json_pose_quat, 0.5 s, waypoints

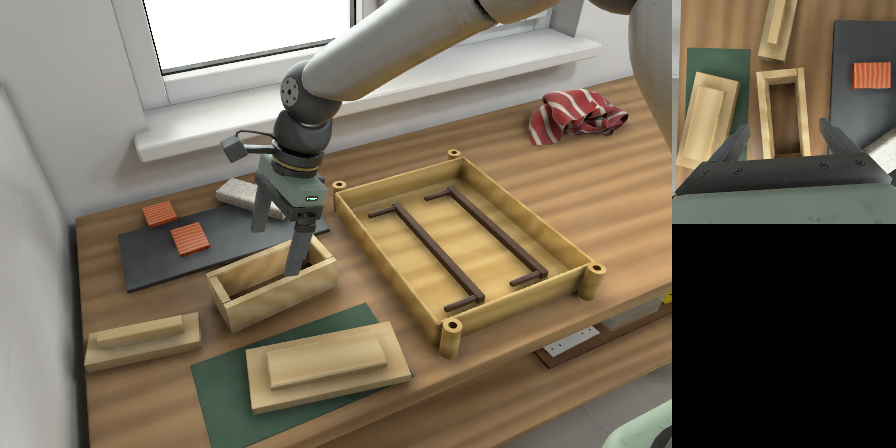R 339 -497 911, 34 4 -94, 12 -99 0, 100. Base. Camera 469 43 1384, -30 -72 -63, -91 41 -3
{"arm": {"position": [0.339, -0.497, 0.911], "rotation": [0.011, -0.983, -0.060, -0.171], "gripper": 0.100}, "base": [0.000, 0.000, 0.000]}

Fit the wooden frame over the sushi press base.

{"arm": {"position": [0.351, -0.495, 0.859], "rotation": [0.010, -0.983, -0.061, -0.173]}}
